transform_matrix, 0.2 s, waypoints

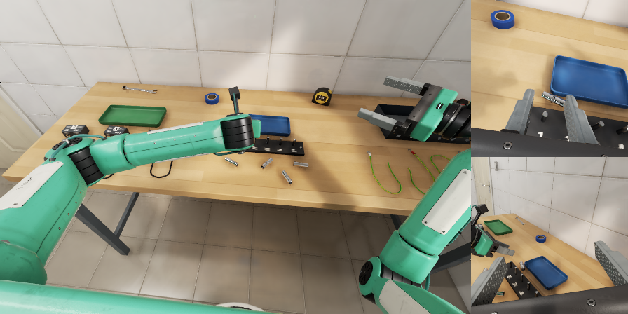R 592 -273 265, 64 77 -7, 75 -60 26, 110. L 671 41 94, 82 1 -57, 1 -100 0, 38. Camera 134 7 540, 66 7 -75, 10 -100 0
right matrix: -0.157 0.755 0.637 0.592 0.220 -0.602 0.767 -0.273 0.963 0.261 -0.072 0.265; gripper: 0.110
left matrix: 0.570 0.014 0.821 0.671 0.009 -1.000 0.010 0.041 0.821 0.002 -0.571 0.094; gripper: 0.038

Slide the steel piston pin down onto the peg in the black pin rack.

right matrix: -0.158 0.754 0.637 0.592 0.221 -0.602 0.767 -0.273 0.963 0.262 -0.071 0.265
left matrix: 0.718 -0.105 0.688 0.685 -0.082 -0.994 -0.066 0.038 0.691 -0.009 -0.723 0.088; gripper: 0.057
